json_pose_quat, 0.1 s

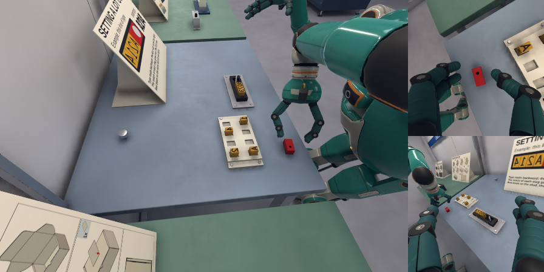R 454 -217 230, 41 88 -23, 85 -46 -23, 126, tips 0 -75 146, 12 74 147, -12 74 147. L 358 194 73, -8 51 -86, 95 -21 -21, 52, tips 0 35 145, 12 -34 146, -12 -34 146. Base. Camera 545 587 495, 10 -63 -77, -99 -16 0
{"right": {"position": [0.454, -0.217, 0.230], "rotation": [0.393, -0.709, -0.337, -0.478], "gripper": 0.126, "thumb": [0.000, -0.075, 0.146], "index": [0.012, 0.074, 0.147], "middle": [-0.012, 0.074, 0.147]}, "left": {"position": [0.358, 0.194, 0.073], "rotation": [0.234, -0.768, -0.583, -0.126], "gripper": 0.052, "thumb": [0.000, 0.035, 0.145], "index": [0.012, -0.034, 0.146], "middle": [-0.012, -0.034, 0.146]}, "base": [0.000, 0.000, 0.000]}

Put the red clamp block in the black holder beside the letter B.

{"left": {"position": [0.355, 0.198, 0.073], "rotation": [0.236, -0.760, -0.593, -0.123]}}
